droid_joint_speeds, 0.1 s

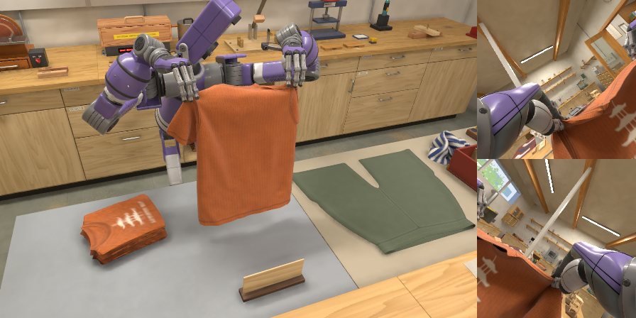R joints 122 35 -38 106 48 -80 36, 595 -105 1305, 65 21 -73, 70 23 68, 0, tips 13 44 124, 22 50 126, 3 50 127, -12 47 122. L joints 140 57 -64 104 68 -59 36, 593 186 1305, 65 -21 -73, -70 23 -68, 0, tips 16 -39 125, 22 -51 126, 4 -48 126, -12 -47 122. Torso joints 362. Base. Camera 1444 -284 1721, -76 28 -58, 33 94 2

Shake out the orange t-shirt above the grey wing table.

[-0.19, 0.01, 0.04, 0.01, -0.35, 0.47, -0.01, 1.00, 0.000, 0.000, 0.000, 0.000, 0.000, 0.000, 0.000, 0.000, 0.000, 0.000, 0.000, 0.000, -0.20, 0.03, 0.04, -0.01, -0.40, 0.45, 0.10, 1.00, 0.000, 0.000, 0.000, 0.000, 0.000, 0.000, 0.000, 0.000, 0.000, 0.000, 0.000, 0.000, 0.000, 0.000, 0.000, 0.00]
